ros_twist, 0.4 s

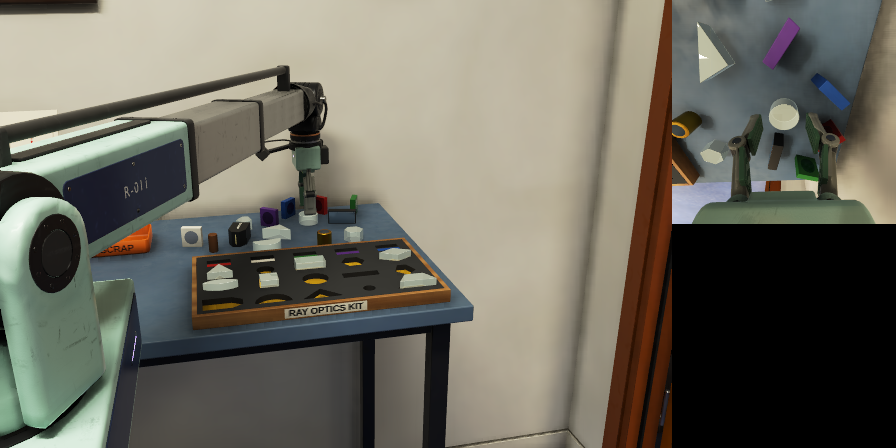R 456 836 42, 0 0 -100, 1 100 0, 56. Base. Camera 235 -493 462, 20 92 -33, 98 -21 -2

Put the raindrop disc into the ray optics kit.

twist: {linear: {x: 0.000, y: 0.001, z: -0.018}, angular: {x: 0.00, y: 0.00, z: 0.00}}
gripper: {position: 0.056}
cmd_vel: {linear: {x: 0.000, y: 0.000}, angular: {z: 0.000}}
